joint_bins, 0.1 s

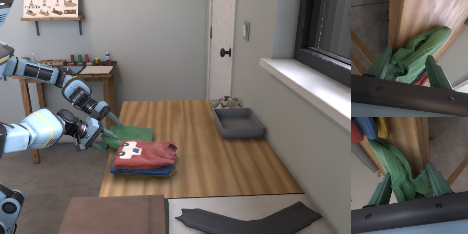R joints 103 38 -93 106 -155 48 -7, 619 -81 30, 71 37 -60, -64 1 -76, 59. L joints 93 33 -80 104 -155 55 -16, 619 56 30, 71 -35 -61, 65 1 76, 60. Torso joints 364. Base. Camera 819 -1295 602, 4 93 -36, 100 -5 0

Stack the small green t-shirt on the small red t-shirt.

128 128 128 129 128 128 128 127 128 128 128 128 128 128 128 126 128 128 128 128
